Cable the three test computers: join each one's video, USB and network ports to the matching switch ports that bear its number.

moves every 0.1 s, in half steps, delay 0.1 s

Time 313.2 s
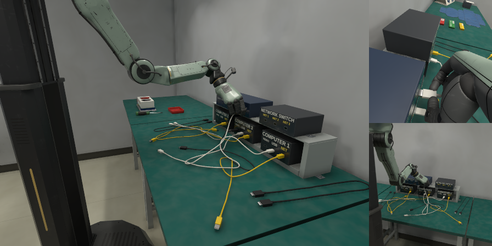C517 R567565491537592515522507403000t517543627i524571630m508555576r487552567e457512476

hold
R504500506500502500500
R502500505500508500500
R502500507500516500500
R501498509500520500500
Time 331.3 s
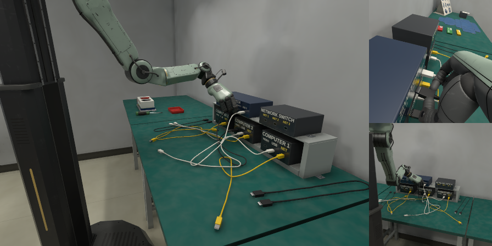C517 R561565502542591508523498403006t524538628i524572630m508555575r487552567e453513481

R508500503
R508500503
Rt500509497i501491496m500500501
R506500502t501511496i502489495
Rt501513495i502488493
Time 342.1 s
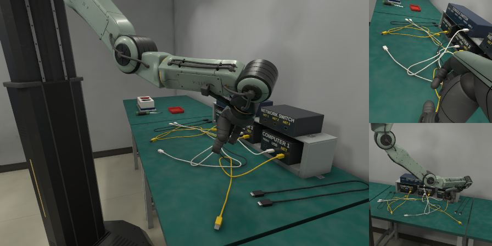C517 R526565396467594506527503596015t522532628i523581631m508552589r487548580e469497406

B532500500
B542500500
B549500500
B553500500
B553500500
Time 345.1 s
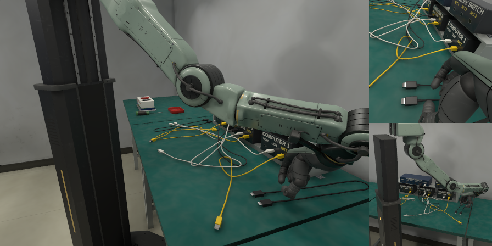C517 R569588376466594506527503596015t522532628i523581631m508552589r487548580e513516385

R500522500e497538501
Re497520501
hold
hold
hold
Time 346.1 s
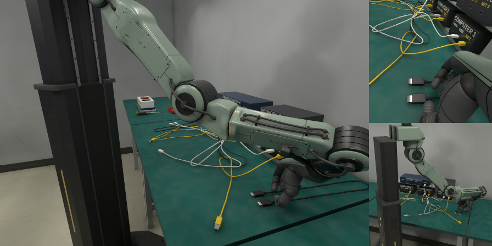C517 R565596378466594507526502597015t522532628i523581631m508552589r487548580e510526387

R485534505
R495528502
R499520502
Rt501500500
R500506500500500500500
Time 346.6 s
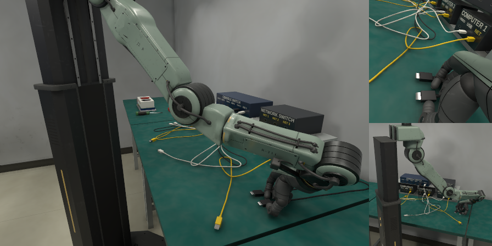C517 R562603379467594507525501597015t522532628i523580630m508552589r487548580e508528387

hold
Rt500499501
Rt500501501i500499501
Rt500504501i501496501
hold
Rt499504500i500495500
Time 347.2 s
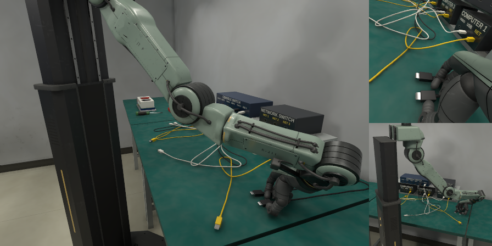C517 R562603379467594508525501597013t523533629i523579630m508552589r487548580e508528387

Rt499503500i500495500
Ri500495500
Rt500502499i501496499
Rt501512494i503488493m500500497r500500497
Rt502522489i504480488m500500496r500500496
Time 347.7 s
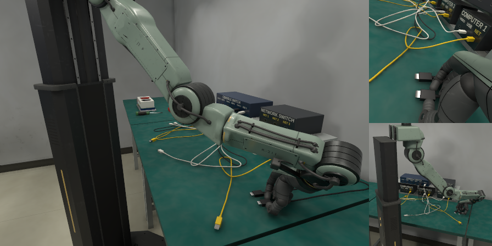C517 R562603379467594507525501597008t523536628i524574630m508552589r487548580e508528387

Rt502523488i504479487m500500496
Rt502525488i504477487m500500496r500500497
Rm500500496r500500497
Rt502525487m500500496r500500497
Rt502525486i505476485m500500496r500501497
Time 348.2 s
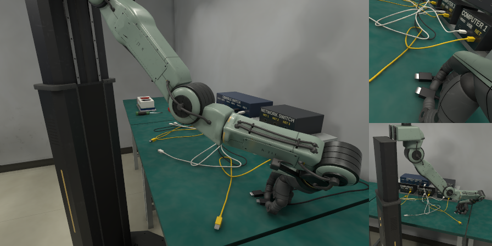C517 R562603379467594508525501597005t524538628i524572630m508552583r487548574e508528387

Rm500500496r500501497
hold
Rm500501498r500501497
hold
Rm500502498r500501498
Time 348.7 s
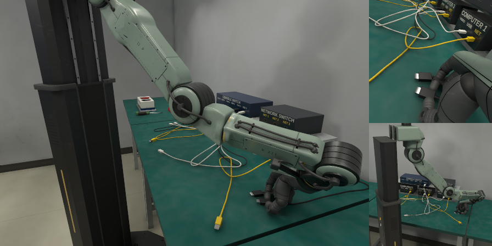C517 R562603379467594508525501597005t524538628i525572630m508553577r487550570e508528387

R497502501500502500500t501524487i504477486r500502499
R497488503499510497500t501522488i504479487
R494470504499518497500t501520489i504480488
R490460511499526497500t501517491i503483490
R486460520501536498500t501519490i504481489
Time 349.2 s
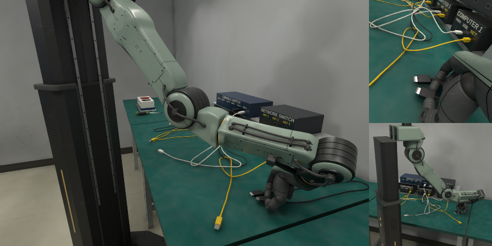C517 R562600379469595509532501595006t523538628i524572630m508555575r487552568e503532389

R486462527500542500500t501518490i504482489
R489462530501546503500t501518491
R489462536503550503500i504482490
R487464540503556503500
R489468547503562503500
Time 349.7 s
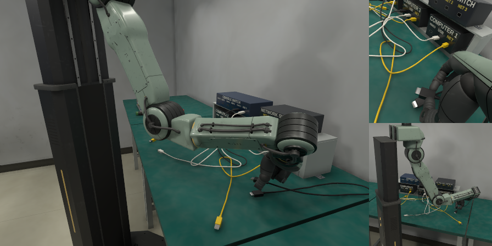C517 R559589387475595520567502575006t523538628i524572631m508555575r487552568e486544398

R495470556504566501500
R500476564503570499500
R502484569503572499500t502517492i504483490
R503492567503568499500
R502496558503562499500
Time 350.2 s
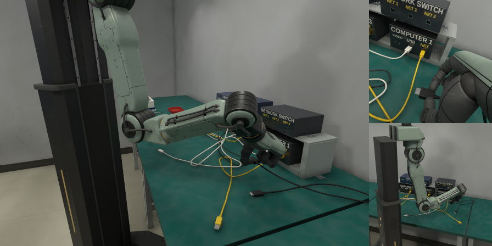C517 R559581404492594533598502520005t523539628i528572631m508555575r487552568e463552416

R502496554501556498500
R504498548501550498500
R503500544501544496500t506517491
R502500541501542496500
R502502541501542498500t507517491i492485490
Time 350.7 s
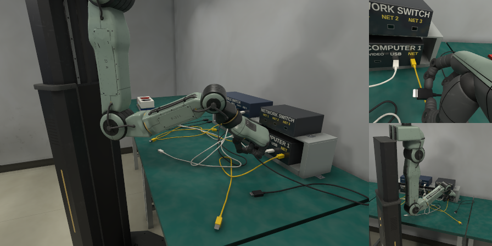C517 R560581418511594534595500468004t520539628i536569630m508555575r487552568e444553424

R503502539501540498500
R503502539501540498500
R505502540501540498500
R504504542500540500500t504517491i501484490
R504504542500542500500
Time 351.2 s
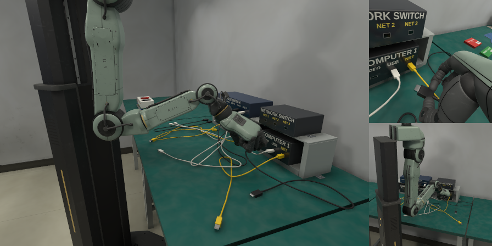C517 R562581429524593527576499434006t524538629i526572631m508555575r487552568e439552421

R506506543501544498500
R506510549501548498500
R507514556500554500500
R514520554500552500500
R528532544500536500500
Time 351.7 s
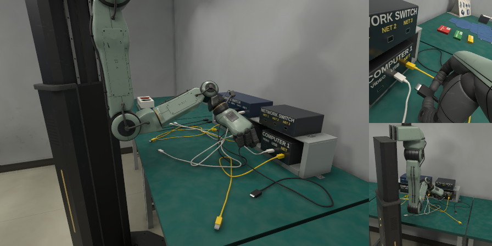C517 R563583442535593513539498408006t525538629i524572630m508555575r487552568e453553423

R539538533501520503500
R535532519
R524522509502502501500
R512510502
Rt502515493i503487493
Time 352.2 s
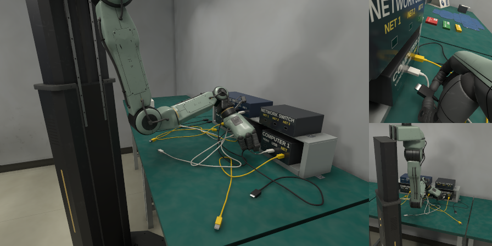C517 R572592449537593506520498402006t525538629i524572630m508555575r487552568e467551432

Rt501511495i502491495m500500499r500500499
R498502499t501507497i501494497
hold
R500500500t501507497m500500501
hold
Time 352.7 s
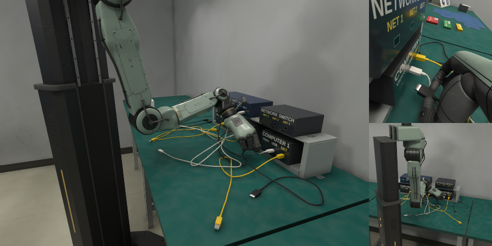C517 R572592449537593506521498402006t525538628i524572630m508555575r487552567e467551432

R504500501499498502500
R509500503501494504500
R514500507500492506500
R516500508500492506500
R516500508500492506500
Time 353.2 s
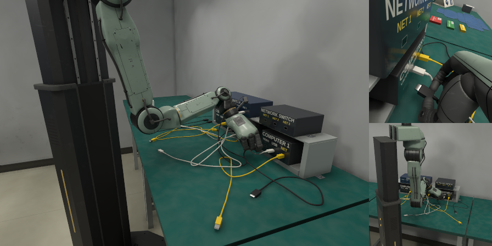C517 R574592450534594507524499403006t525538628i524572630m508555576r487552567e469551433

R512500507500492506500
R508500503
hold
hold
hold
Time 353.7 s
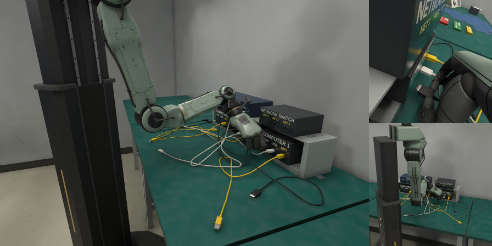C517 R576592452530595509529500404006t525538628i524572630m508555576r487552567e472550434

hold
R504498501500496500500
R507498505t500507497i501493497r500500501
R508500503500498500500
R509500503
R509498503502500494500
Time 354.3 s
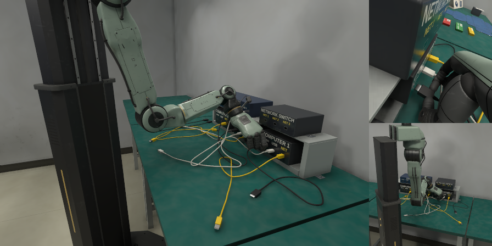C517 R578592452529595509531500405006t524538628i524572630m508555576r487552567e472550434

R508500503503500491500
R505500504t501509496i502491495
Rt501511495i502489494
R505500504501500498500t501513494i502487493
Rt501514493i503486492
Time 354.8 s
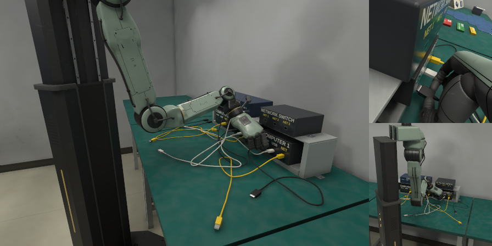C517 R579592453533594511531500405006t524538628i524572630m508555576r487552568e472550434

Rt501516492i503484491
R503500503500498500500t502517492
hold
hold
R504500501504502501500t502520490i504480489
R506500502506504500500t502524487i505477486
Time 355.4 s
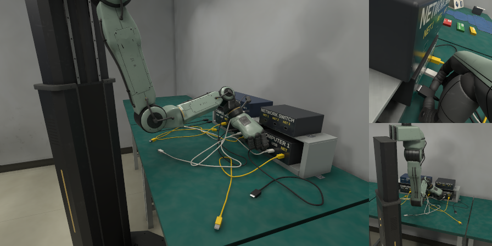C517 R579592453534593511531500405006t524538628i524572630m508555576r487552568e471550434

R508500503507506498500i505477485
R509500503507508498500t503526485i505475484
R511498504505508498500
R515498506504506495500
R519496507502506494500
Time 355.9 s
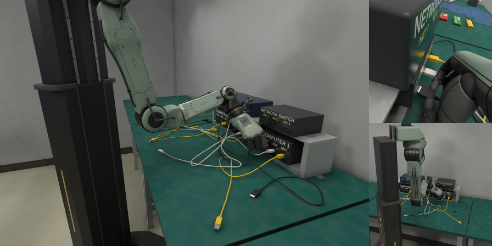C517 R580592453536592514524505403006t522539628i524572630m508555576r487552568e472550434

R519496507501504496500
R519498507501502496500
R521500508501502496500
R522498510503502497500t505526485
R524496511
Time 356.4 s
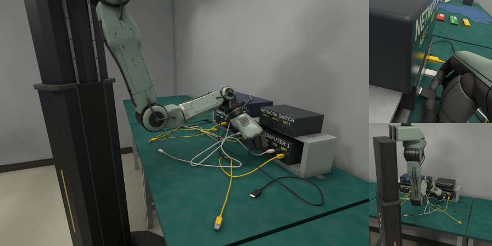C517 R581592453540591512520505402005t520539628i524573631m508555576r487552568e473550435

hold
R514500507
hold
hold
R507500505498498499500t504512495i503485493
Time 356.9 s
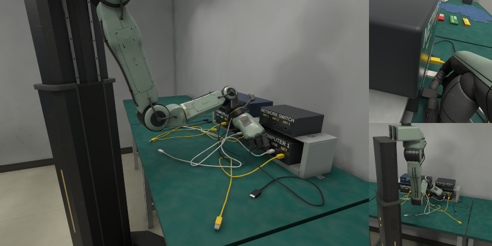C517 R582592453541590513519505402004t518541626i524573631m508555576r487552568e474549435

R501498503496498499500t500499500i500499500
R499498502492500499500i499500500
R497500501490500498500t500499500i499501500
R497500501492498499500t501499500
Rt500499500i500500499
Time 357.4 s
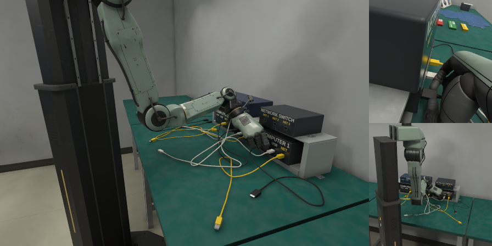C517 R582591453542590507519499402006t517540627i523575632m508555576r487552568e474550436

Rt500496500i500503499
Rt500497500i500503499
Rt500499500i500503499
R500500500
R498498499
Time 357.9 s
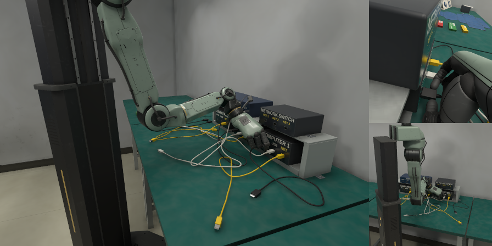C517 R582591453542590507520498402011t517536627i524579631m508555576r487552568e474550436

R489482496
R474462490t501500500m500499503r500499502
R449446481t503499501i500499500m500498508r500497507
R431440475t504499501m500498509r500497508
R419442470t503499502m500499508r500498508
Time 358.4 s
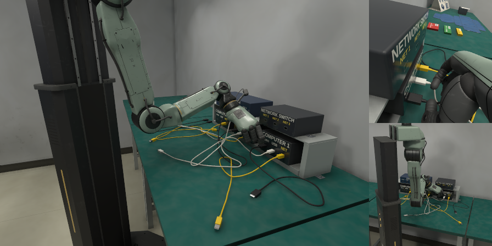C517 R574582450542590507520498402010t519536627i523579631m508553581r487550572e469551433

R415446469t502499501i500499500m500500506
R412448472501496503500r500500503
R415450477501488503500
R435460497501470504500r500500501
R460474517501452509500
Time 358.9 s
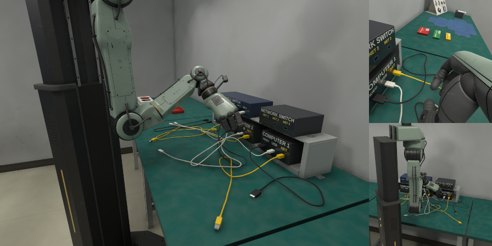C517 R550567444541591511527499404011t522535628i523578631m508552589r487549579e452553423

R477484528503442510500
R484490532503440510500
R486494533501440509500m500500501
R486496533501442509500
R486498533502442507500
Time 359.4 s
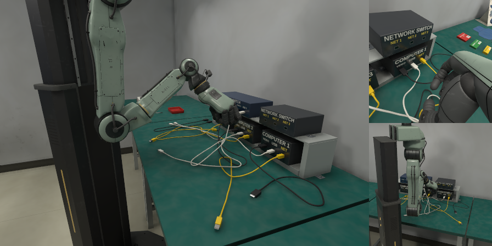C517 R543564453520593529574505433011t522535628i523578631m508552589r487548579e441552417

R485500535500440506500
R483500534501440504500
R479502533501440504500
R475506533501440503500
R471508532502440501500
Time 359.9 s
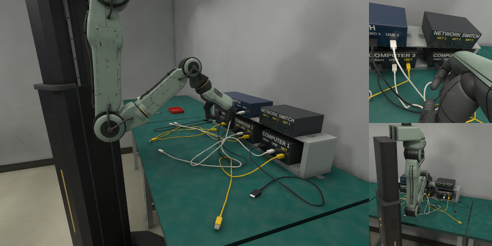C517 R537564462497594534598509484011t522535628i523578631m508552590r487548579e439552418

R467510533502440501500
R462512533504440501500
R458514534506440500500
R453516534506442500500
R447518534506442500500
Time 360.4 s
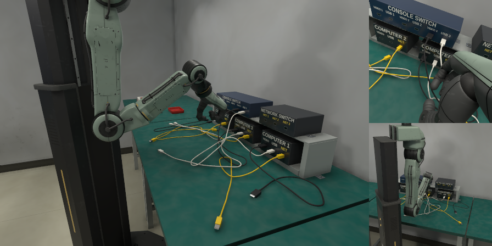C517 R526567472479593529591508541011t522535628i523578631m508552590r487548579e439552419

R442520536506440500500
R437524539506440502500
R431526538508440503500
R426528539508442503500
R424530540505442504500
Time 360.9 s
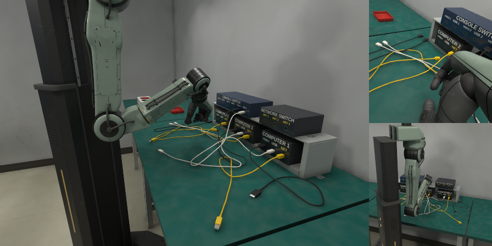C517 R508572481466592518555504584011t522535628i523578631m508552590r487548579e439552419

R420532543502440505500
R420532545503440503500
R421534546501440503500
R421536546501440503500
R423538548499440502500
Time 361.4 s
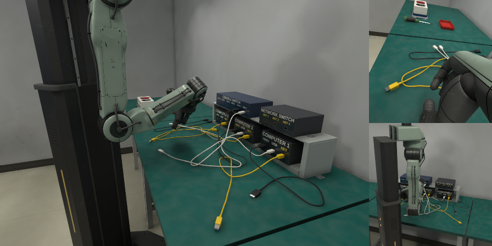C517 R486581493460592497500503600011t522535628i523578631m508552590r487548579e444553418

R425538547499442502500
R437536543499450502500
R451534535499458502500
R464528527499468502500
R476520519500480500500
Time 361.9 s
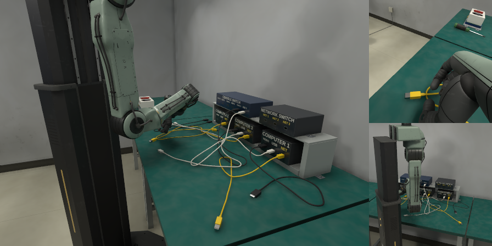C517 R470591503465591478453503588011t522535628i523578631m508552590r487548579e453553425

R488512510500490500500
hold
hold
hold
R493506495500502500500
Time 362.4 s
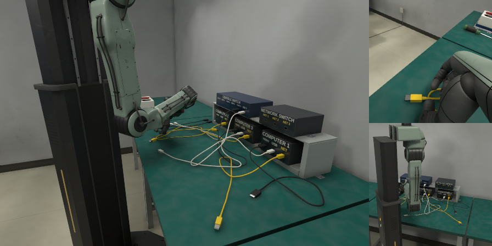C517 R467593505467591476447503585011t522535628i523578631m508552590r487548579e455553428

R484514490500504500500
R476522485500504500500
R474528484500506500500
R479532488
R489530494
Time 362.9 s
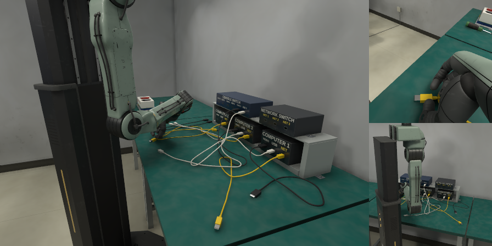C517 R462599502466591477450503587011t522535628i523578631m508552590r487548579e451553423

R496524499
R500516500
R500508500
hold
Ri499501501
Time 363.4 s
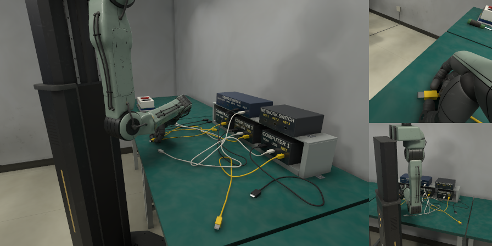C517 R461603502466591477450503587011t522535628i524577630m508552590r487548579e450553421

hold
Rt500501501i499499501
Rt500505501i500496501
hold
Ri501496501
Ri500496501
Rt499501500i500495501
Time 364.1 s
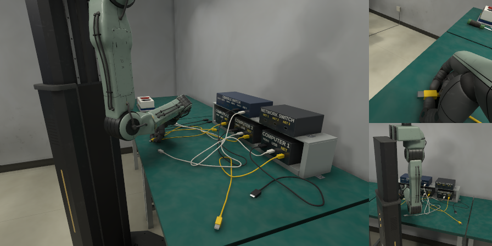C517 R461603502466591478450503587005t523539629i524574630m508552590r487548579e450553421

Rt500501498i501496498m500500499
Rt501511493i502488493m500500497r500500497
Rt502521488i504481488m500499496r500500496
Rt502523487i504480487m500500496
Rt503524487i505478487m500500496r500500497
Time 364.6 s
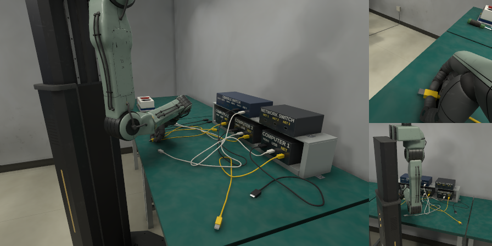C517 R461603502466591477450503587001t523541627i525570629m508552587r487549577e450553421

Ri504477487m500500496r500500497
Rt503524486m500500496r500500497
Ri505477486m500500496r500501497
hold
Ri504477485m500500497r500501497
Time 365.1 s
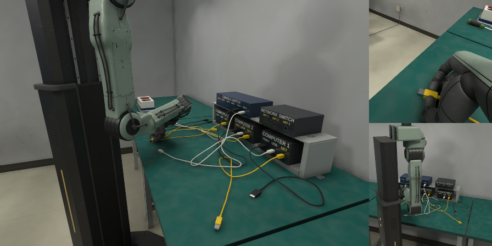C517 R461603502466591477450503587000t523541628i525569630m508552580r487549572e450553421

hold
Rm500501498r500501497
hold
Rm500502498r500502499
hold
